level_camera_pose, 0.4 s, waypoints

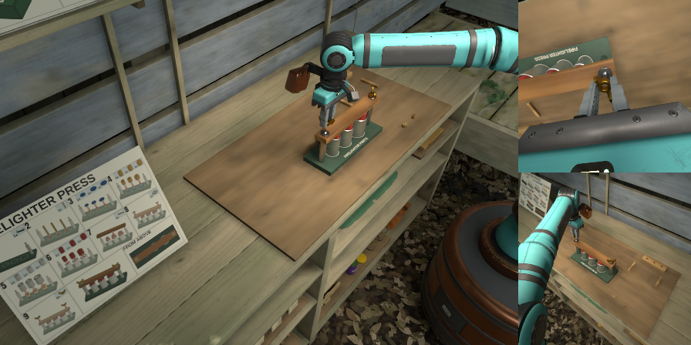R 198 770 994, -1 100 -1, -68 -1 -73, 19. Camera 960, 0 70 71, 100 0 0
R549693498499600499432499427019

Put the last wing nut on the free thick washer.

R550697498499600499432499427011
